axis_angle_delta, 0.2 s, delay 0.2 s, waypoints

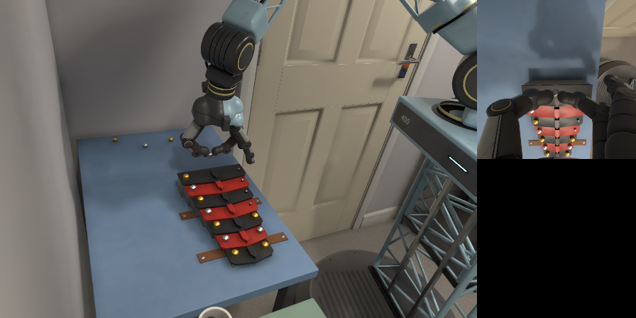R 667 -57 99, 4 -16 -99, -97 -23 -1, 6, tips 0 -17 158, 30 95 176, 0 12 160, -30 98 175. Camera 743 665 555, -17 -83 -54, -99 13 11

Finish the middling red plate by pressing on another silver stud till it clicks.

position: -3.7 4.7 0.0; rotation: 0.01 0.05 1.00 9.0; gripper: 0.0; thumb: 0.0 0.8 -0.4; index: 0.0 0.0 0.0; middle: 0.0 -1.2 -0.7; ring: 0.0 -0.2 0.1
